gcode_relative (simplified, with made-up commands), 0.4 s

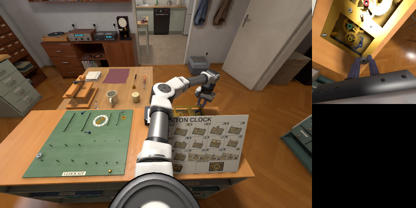R 812 -325 78, 0 0 -100, 67 74 0, 24. Base. Camera 251 -2 662, 70 -2 -71, -3 -100 0

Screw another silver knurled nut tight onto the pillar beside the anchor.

G91 G1 X0.0 Y0.6 Z-0.1 A-0.1 B0.3 C-0.2 S38.8
